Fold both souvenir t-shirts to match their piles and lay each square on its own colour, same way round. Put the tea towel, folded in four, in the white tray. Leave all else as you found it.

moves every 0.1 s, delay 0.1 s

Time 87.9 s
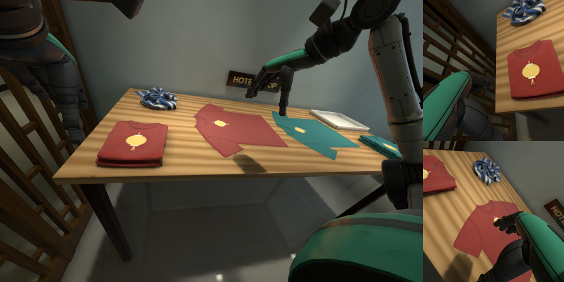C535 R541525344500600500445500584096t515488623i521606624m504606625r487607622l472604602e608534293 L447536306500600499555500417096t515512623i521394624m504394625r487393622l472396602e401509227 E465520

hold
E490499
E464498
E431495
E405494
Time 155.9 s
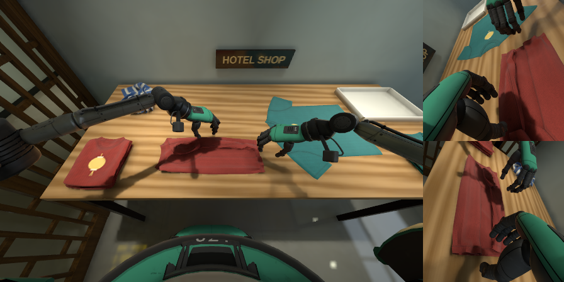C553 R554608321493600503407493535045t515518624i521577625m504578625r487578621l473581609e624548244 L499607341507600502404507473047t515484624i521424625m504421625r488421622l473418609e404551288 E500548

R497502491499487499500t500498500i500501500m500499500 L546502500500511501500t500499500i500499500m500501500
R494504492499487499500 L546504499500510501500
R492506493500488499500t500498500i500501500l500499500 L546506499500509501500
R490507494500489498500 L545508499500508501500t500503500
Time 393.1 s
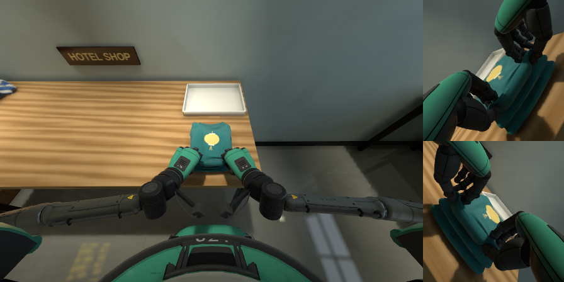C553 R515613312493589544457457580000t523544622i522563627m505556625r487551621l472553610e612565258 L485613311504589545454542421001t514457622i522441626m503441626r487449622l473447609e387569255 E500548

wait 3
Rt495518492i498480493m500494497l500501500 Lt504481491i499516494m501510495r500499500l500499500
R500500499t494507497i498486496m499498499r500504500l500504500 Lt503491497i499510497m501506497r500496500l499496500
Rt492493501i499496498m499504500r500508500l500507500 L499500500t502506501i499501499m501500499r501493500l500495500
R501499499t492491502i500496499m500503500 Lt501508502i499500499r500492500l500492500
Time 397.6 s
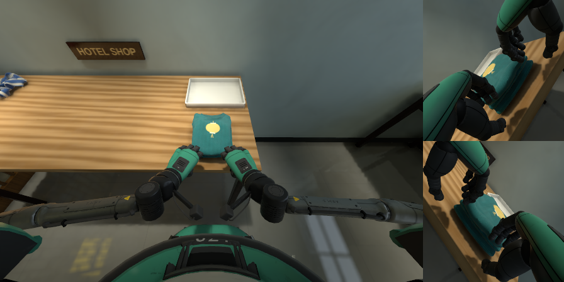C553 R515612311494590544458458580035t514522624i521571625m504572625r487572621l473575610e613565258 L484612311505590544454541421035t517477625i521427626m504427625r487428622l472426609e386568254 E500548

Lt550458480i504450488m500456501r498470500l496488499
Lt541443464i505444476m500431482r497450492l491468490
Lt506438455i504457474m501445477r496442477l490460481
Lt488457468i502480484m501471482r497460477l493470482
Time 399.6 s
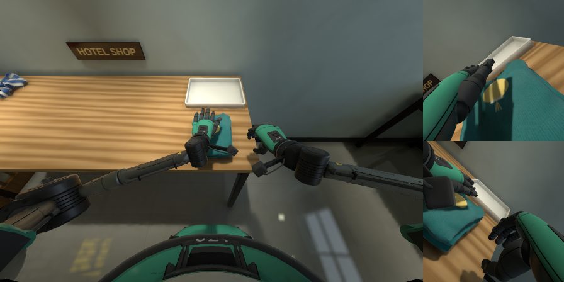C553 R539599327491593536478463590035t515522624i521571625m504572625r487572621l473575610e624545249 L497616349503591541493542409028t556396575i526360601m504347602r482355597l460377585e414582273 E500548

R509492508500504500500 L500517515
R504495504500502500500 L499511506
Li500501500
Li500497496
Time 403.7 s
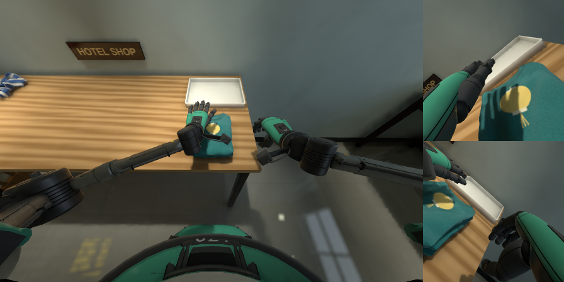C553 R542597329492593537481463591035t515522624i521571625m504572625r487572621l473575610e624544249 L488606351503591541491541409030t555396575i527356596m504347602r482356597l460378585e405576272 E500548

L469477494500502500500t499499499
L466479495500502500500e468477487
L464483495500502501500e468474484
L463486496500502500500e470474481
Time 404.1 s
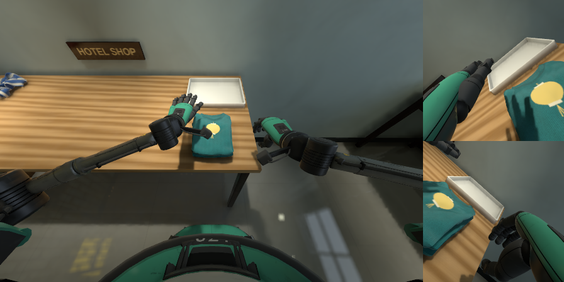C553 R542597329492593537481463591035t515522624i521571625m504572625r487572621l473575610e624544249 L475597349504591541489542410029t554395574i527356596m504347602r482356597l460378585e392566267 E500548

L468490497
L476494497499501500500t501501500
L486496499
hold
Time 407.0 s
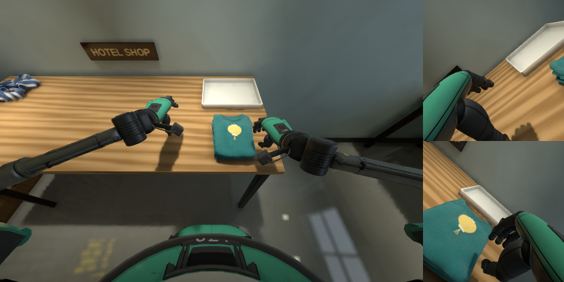C553 R542597329492593537481463591035t515522624i521571625m504572625r487572621l473575610e624544249 L462593348505591541487541410096t516512623i521398625m504394626r487393622l472396602e383559260 E500548

B504546500
B505549499
B505551499
B505554499
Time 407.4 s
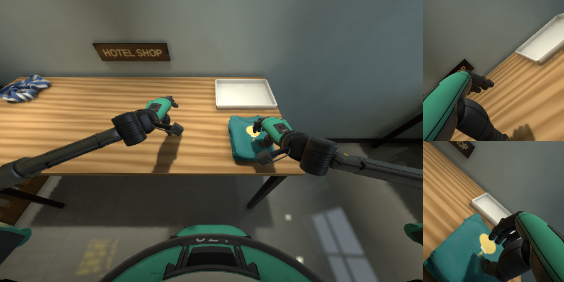C553 R542597329492593537481463591035t515522624i521571625m504572625r487572621l473575610e624544249 L462593348505591541487541410096t516512623i521398625m504394626r487393622l472396602e383559260 E500548

B505556500
B505559500
B505561499
B506563499
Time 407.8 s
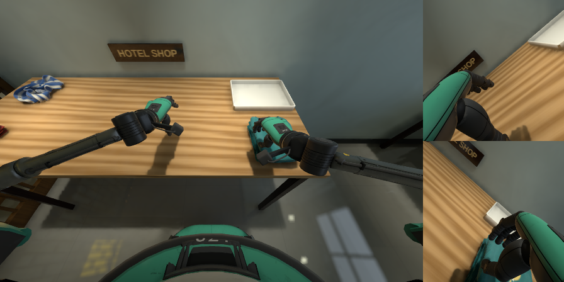C553 R542597329492593537481463591035t515522624i521571625m504572625r487572621l473575610e624544249 L462593348505591541487541410096t516512623i521398625m504394626r487393622l472396602e383559260 E500548

B506564500
B506565500
B506567499
B506568499
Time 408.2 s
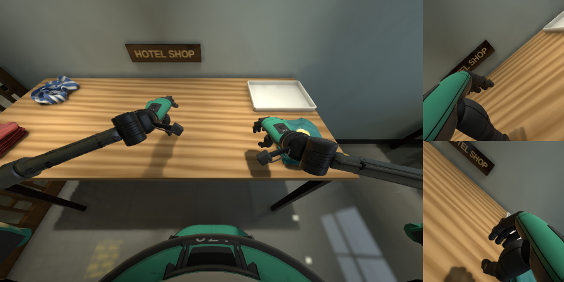C553 R542597329492593537481463591035t515522624i521571625m504572625r487572621l473575610e624544249 L462593348505591541487541410096t516512623i521398625m504394626r487393622l472396602e383559260 E500548

B506569499
B507570499
B507571499
B506571500
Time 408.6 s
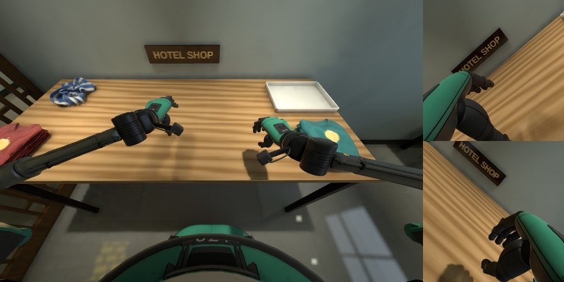C553 R542597329492593537481463591035t515522624i521571625m504572625r487572621l473575610e624544249 L462593348505591541487541410096t516512623i521398625m504394626r487393622l472396602e383559260 E500548

B506571500
B507571499
B507571499
B506570500
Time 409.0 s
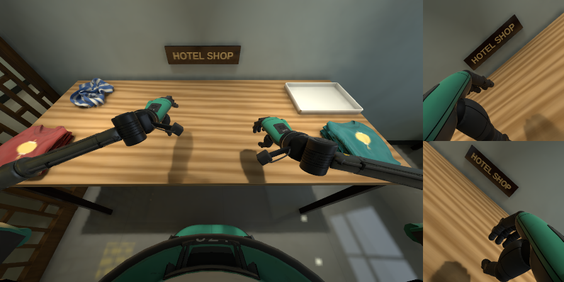C553 R542597329492593537481463591035t515522624i521571625m504572625r487572621l473575610e624544249 L462593348505591541487541410096t516512623i521398625m504394626r487393622l472396602e383559260 E500548

B506569500
B506569499
B506568499
B506566499
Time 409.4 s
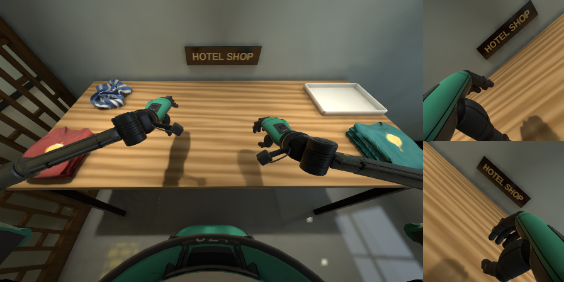C553 R542597329492593537481463591035t515522624i521571625m504572625r487572621l473575610e624544249 L462593348505591541487541410096t516512623i521398625m504394626r487393622l472396602e383559260 E500548

B506565500
B506563500
B506561499
B505559499
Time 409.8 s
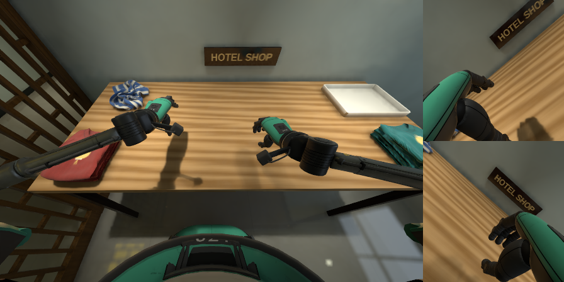C553 R542597329492593537481463591035t515522624i521571625m504572625r487572621l473575610e624544249 L462593348505591541487541410096t516512623i521398625m504394626r487393622l472396602e384559260 E500548

B505558499
B505555500
B505552500
B504550500
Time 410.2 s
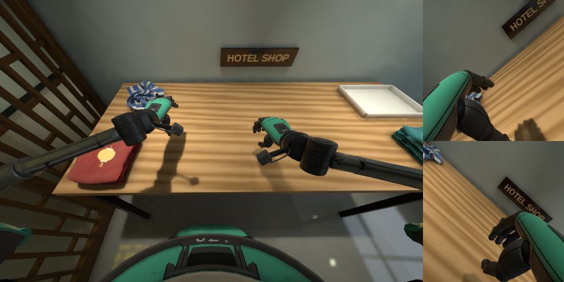C553 R542597329493593537481463591035t515522624i521571625m504572625r487572621l473575610e625544249 L462593348505591541487541410096t516512623i521398625m504394626r487393622l472396602e384559260 E500548

B504547499
B504544499
B504541500
B504538500
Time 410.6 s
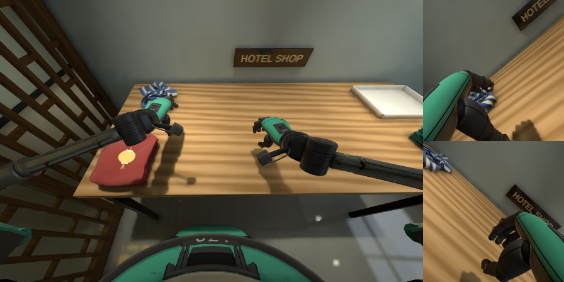C553 R542597329492593537481463591035t515522624i521571625m504572625r487572621l473575610e624544249 L462593348505591541487541410096t516512623i521398625m504394626r487393622l472396602e384559260 E500548

B503534500
B503531499
B503528500
B502524500
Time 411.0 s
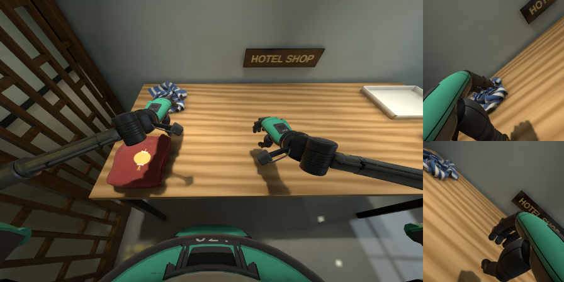C553 R542597329492593537481463591035t515522624i521571625m504572625r487572621l473575610e624544249 L462593348505591541487541410096t516512623i521398625m504394626r487393622l472396602e384559260 E500548

B501520500
B501517499
B502513500
B501509500
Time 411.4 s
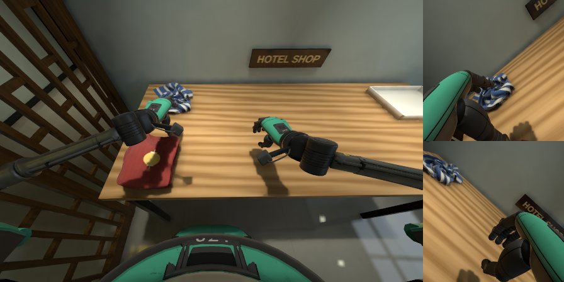C553 R542596329493593537481463591035t515522624i521571625m504572625r487572621l473575610e624544249 L462593348505591541487541410096t516512623i521398625m504394626r487393622l472396602e384559260 E500548

B501505500
hold
hold
hold
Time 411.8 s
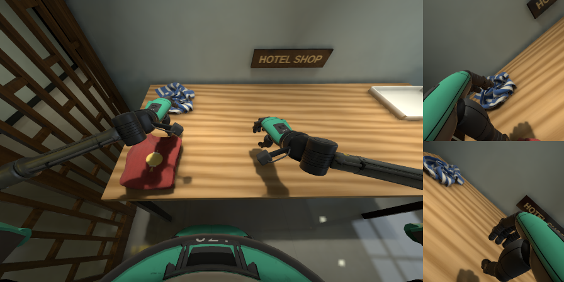C553 R542597329492593537481463591035t515522624i521571625m504572625r487572621l473575610e624544249 L462593348505591541487541410096t516512623i521398625m504394626r487393622l472396602e383559260 E500548

hold
hold
hold
hold
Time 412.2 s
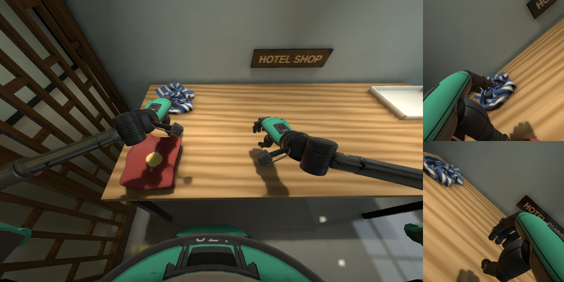C553 R542597329492593537481463591035t515522624i521571625m504572625r487572621l473575610e624544249 L462593348505591541487541410096t516512623i521398625m504394626r487393622l472396602e383559260 E500548

hold
hold
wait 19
B500500508
B498500523
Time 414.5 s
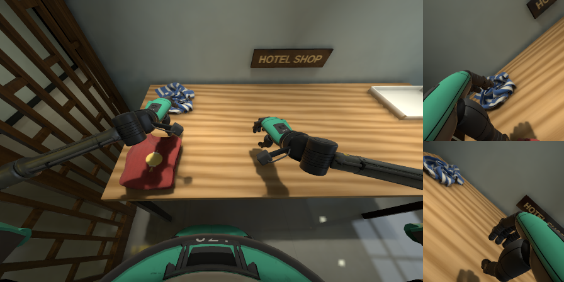C553 R542597329492593537481463591035t515522624i521571625m504572625r487572621l473575610e624544249 L462593348505591541487541410096t516512623i521398625m504394626r487393622l472396602e383559260 E500548

B496500541
B495501554
B495501560
B495500559
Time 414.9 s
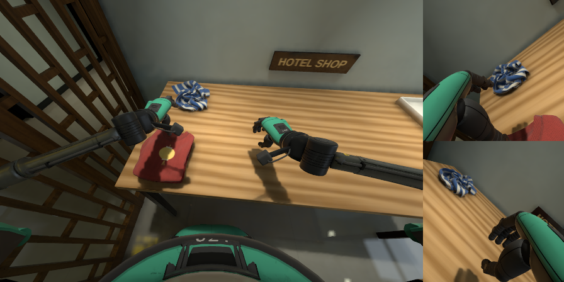C553 R542597329492593537481463591035t515522624i521571625m504572625r487572621l473575610e624544249 L462593348505591541487541410096t516512623i521398625m504394626r487393622l472396602e384559260 E500548

B496500552
B497500538
B499500519
hold
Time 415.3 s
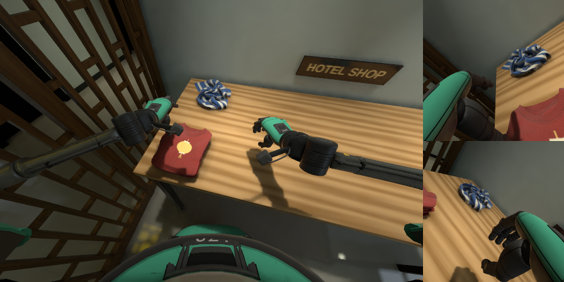C553 R542597329493593537481463591035t515522624i521571625m504572625r487572621l473575610e624544249 L462593348505591541487541410096t516512623i521398625m504394626r487393622l472396602e384559260 E500548

hold
hold
hold
hold
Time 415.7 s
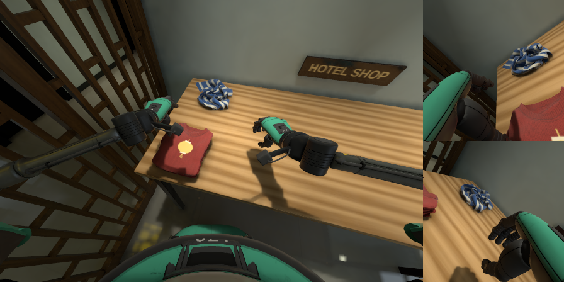C553 R542597329492593537481463591035t515522624i521571625m504572625r487572621l473575610e624544249 L462593348505591541487541410096t516512623i521398625m504394626r487393622l472396602e383559260 E500548

R498501508500499500500t500497500i500503500m500502500r500503500l500502500
R496502518500498500500t500494500i500506500m500505500r500506500l500505500
R494504529500497500500
R492505536499496500500
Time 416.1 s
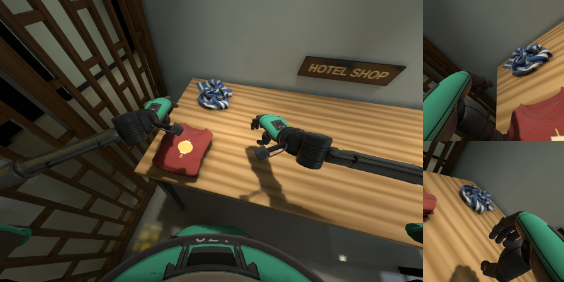C553 R540598336492593536479463590044t514517624i521576625m504576625r487577621l473579610e622547253 L462593348505591541487541410096t516512623i521398625m504394626r487393622l472396602e383559260 E500548

R491505540499495500500
R491504540500495500500
R491505540500496500500
R491505540500496500500e484505526
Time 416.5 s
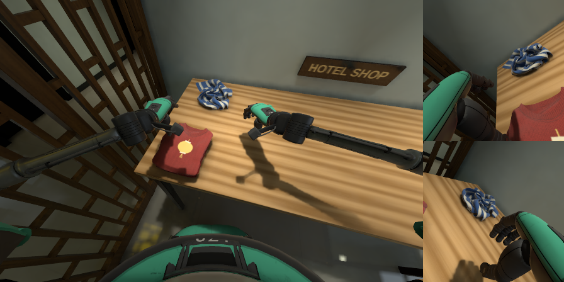C553 R537600353489593534472464589046t514516624i521577625m504577625r487578621l473579610e616552264 L462593348505591541487541410096t516512623i521398625m504394626r487393622l472396602e383559260 E500548

R491506540500495500500
R491505540500495500500
R491505540500495500500
R491505540500496500500
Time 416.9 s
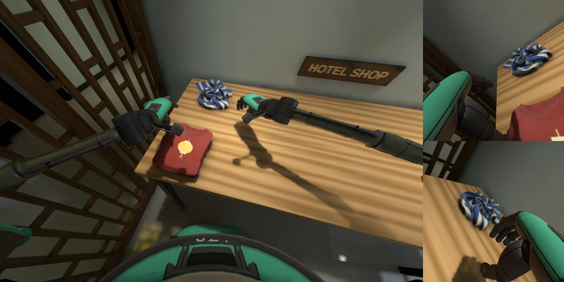C553 R533603370487594532466465587046t514516624i521577625m504577625r487578621l473579610e608553275 L462593348505591541487541410096t516512623i521398625m504394626r487393622l472396602e383559260 E500548

R491506540500496500500
R491506540500495500500
R491506540500495500500e472491528
R491505538500496500500e470488527
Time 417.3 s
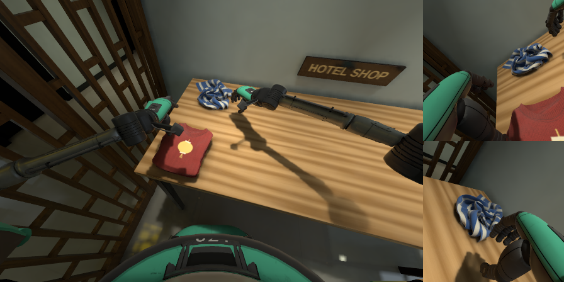C553 R529606387485594530460466585046t514516624i521577625m504577625r487578621l473579610e597551287 L462593348505591541487541410096t516512623i521398625m504394626r487393622l472396602e383559260 E500548

R493503532501497499500
R496502523501497499500
R498501512
hold
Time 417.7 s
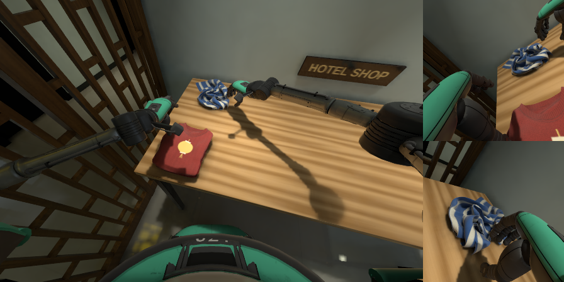C553 R527607397485594530456466583046t514516624i521577625m504577625r487578621l473579610e588548294 L462593348505591541487541410096t516512623i521398625m504394626r487393622l472396602e384559260 E500548

hold
R501500500
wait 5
R499499500
hold
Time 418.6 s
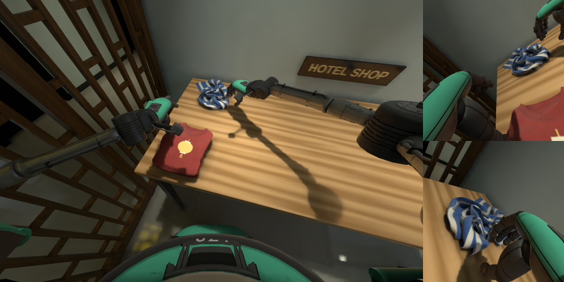C553 R527607398485594530456466583046t514516624i521577625m504577625r487578621l473579610e587548294 L462593348505591541487541410096t516512623i521398625m504394626r487393622l472396602e383559260 E500548

hold
hold
hold
hold
R500500500
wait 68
R499502502500499500500t501504500i500497500m500497500r500497500l500499500
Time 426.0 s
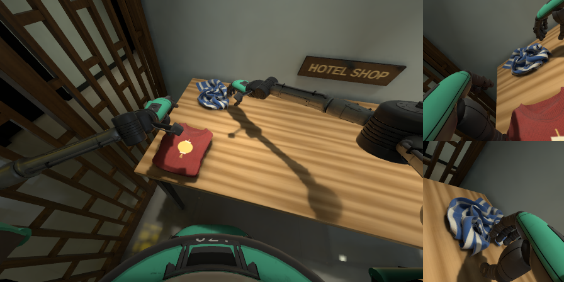C553 R527606398485594530456466583046t514516624i521577625m504577625r487578621l473579610e587548294 L462593348505591541487541410096t516512623i521398625m504394626r487393622l472396602e383559260 E500548

R498505505500497499500t501506500i500496500m500495500r500495500l500497500
R496508508500495498500
R495510510501494497500t500499500i500499500m500499500r500496500l500496500
R495512510501495497500t500506499i500497500m500499500r500498500
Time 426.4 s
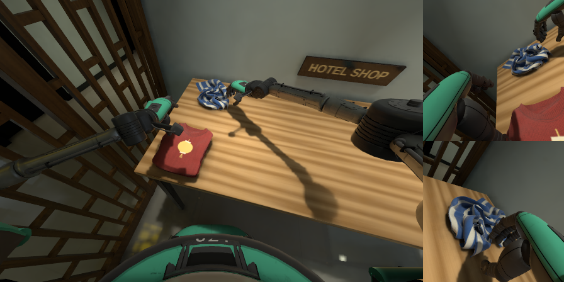C553 R525609400485594530451467581037t515521624i521574625m504573625r487573621l473577610e582549296 L462593348505591541487541410096t516512623i521398625m504394626r487393622l472396602e383559260 E500548

R496514509501495497500t500501500i500499500m500499500l500500499
R497515507502496498500t500505499i500498500m500498500l500499500
R497516505502497498500t501514497i500493499m500495499l500499500
R498516503501498498500t500502500i500499500m500499500
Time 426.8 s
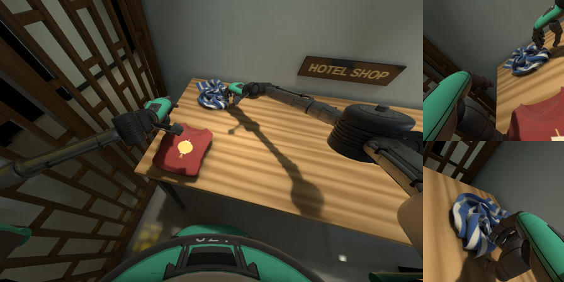C553 R524615404486594530445467577032t515525624i521572625m504571625r487572621l472575609e573555297 L462593348505591541487541410096t516512623i521398625m504394626r487393622l472396602e383559260 E500548

R498516502501498499500t500495501m500501500
R499513502i500503501
R500510501
hold
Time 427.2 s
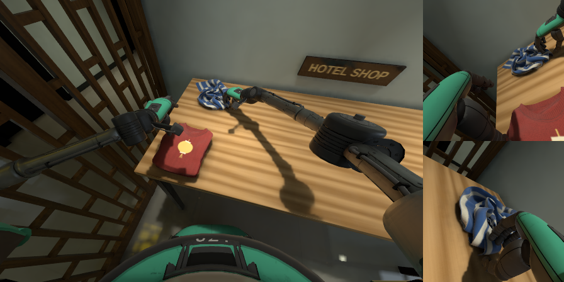C553 R523621405487594531443467575032t515524624i521571625m504571625r487572621l472574609e568559297 L462593348505591541487541410096t516512623i521398625m504394626r487393622l472396602e383559260 E500548

hold
hold
R500500500
hold
hold
hold
Rt500499500
hold
hold
hold
Rt499499501
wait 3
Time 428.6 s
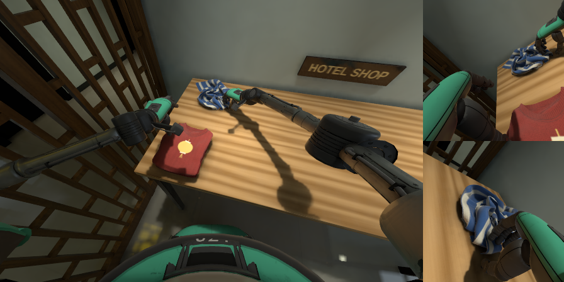C553 R523622405487594531443467575033t515523625i521571625m504571625r487572621l472574609e567559297 L462593348505591541487541410096t516512623i521398625m504394626r487393622l472396602e383559260 E500548

hold
hold
Rt500499500
hold
hold
Rt499498499
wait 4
Rt500499501
Ri500499500r500499500l500499500
Rt501500500r500496500l500496500
Rt501509499i500494499m500497500r500494500l500494500
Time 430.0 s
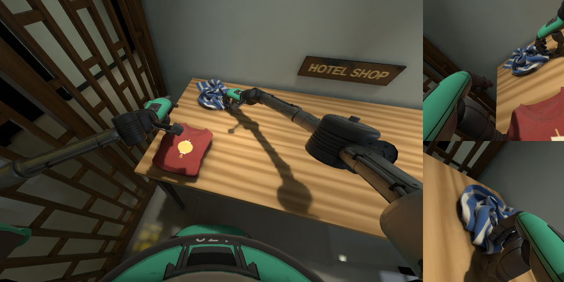C553 R523622405487594531443467575034t514522624i521571625m504571625r487571621l472573609e567559297 L462593348505591541487541410096t516512623i521398625m504394626r487393622l472396602e383559260 E500548

Rt502520495i500489498m500494499l500495500
Rt503529491i499484496m500491498r500497500l500497500
Rt500495502i500503501m500500501r500499500l500499500
Rt499487504i500506502m500501501
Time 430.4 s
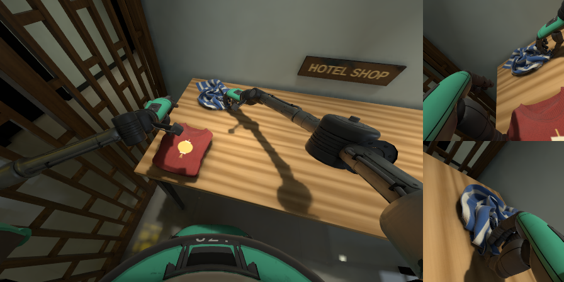C553 R523622405487594531443467575003t517543619i520558623m504564624r487566621l472568609e567559297 L462593348505591541487541410096t516512623i521398625m504394626r487393622l472396602e383559260 E500548

Rt498486504m500501501r500501500l500501500
Rt499497501m500499500r500499500l500498500
Rt500501500m500501500r500496500l500496500
Rt501510498i500495499m500498500r500495500l500495500
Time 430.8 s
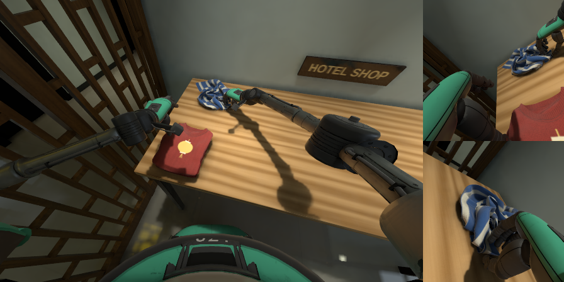C553 R523622405487594531443467575022t515529624i521566625m504566625r487565621l472567609e567559297 L462593348505591541487541410096t516512623i521398625m504394626r487393622l472396602e383559260 E500548

Rt500502500i500497500m500497500r500499500l500499500
Rt501508498i500496499m500497499r500498500l500499500
Rt499496501i500501500m500500501r500501500l500501500
Rt500501500i500498500m500499500r500498500l500498500
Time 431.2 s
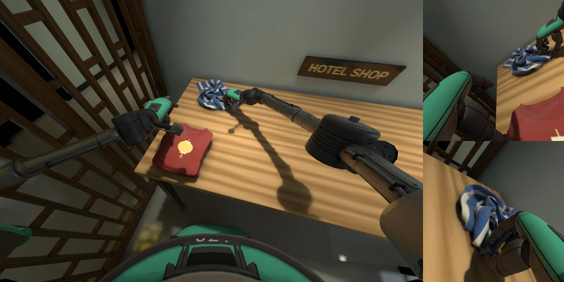C553 R523622405487594531443467575014t516534623i521562625m504564625r487562621l472564609e567559297 L462593348505591541487541410096t516512623i521398625m504394626r487393622l472396602e383559260 E500548

Rt501509497i500494498m500497499r500497500l500497500
Rt502523491i500487496m500493497
Rt499495502i500502501m500500501r500499500l501499500
Rt499494502i500504501m500502501r500499500l501499500
Rt500505499i500496499m500499500r500498500l500498500
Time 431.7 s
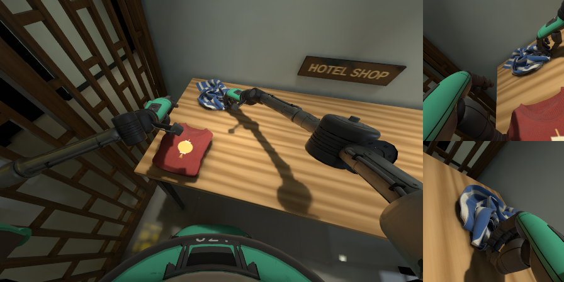C553 R523622405487594531443467575005t516540622i521559624m504561625r487559621l472561609e567559297 L462593348505591541487541410096t516512623i521398625m504394626r487393622l472396602e383559260 E500548

Rt502520492i500489496m500494497r500497500l500497500
Rt500495502i500503501m500501501r500499500l500499500
Rt499491503m500498502
Rt500502500i499498500m500500501r500499500l500499500
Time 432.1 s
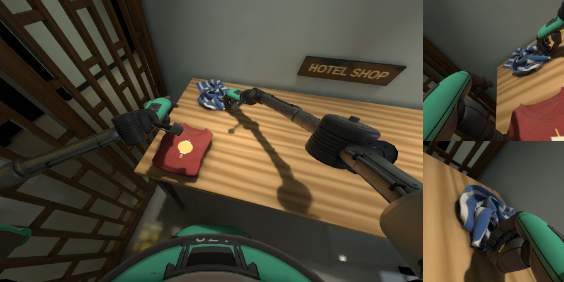C553 R523622405487594531443467575003t516541622i521559624m504560624r487557622l473559609e567559297 L462593348505591541487541410096t516512623i521398625m504394626r487393622l472396602e383559260 E500548

Rt502519493i499490497m500495498
Rt500499501i500501501m500499500r500501500l500500499
Rt499494502i501503501m500501501r500501500l500501500
Rt500505499i500496499m500498500r500498500l500498500
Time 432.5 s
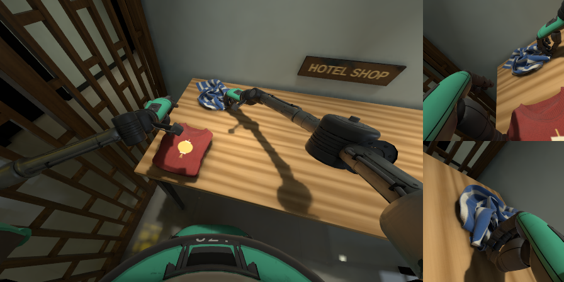C553 R523622405487594531443467575001t515541623i520559625m504557625r487557621l473558609e567559297 L462593348505591541487541410096t516512623i521398625m504394626r487393622l472396602e383559260 E500548

Rt502517493i500490497m500495498r500496500
Rt503527487i499485494m501492496l500497500
Rt500495502i500502501m500498501r500497500l500497500
Rr500495500l500495500
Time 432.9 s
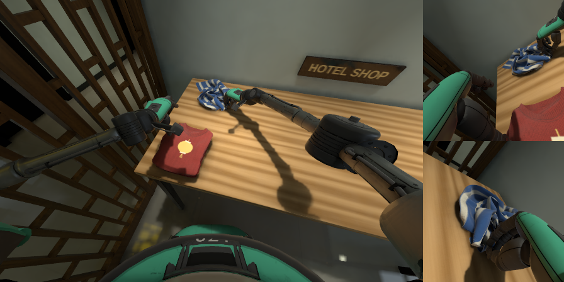C553 R523622405487594531443467575000t515544622i521558625m504555624r487553622l472556609e567559297 L462593348505591541487541410096t516512623i521398625m504394626r487393622l472396602e383559260 E500548

Rt501506498i500495499m500499500r500499500l500499500
Rt502521491i500487495m500495497r500499500l500499500
Rt503529486i499483494m501493496
Ri499484493
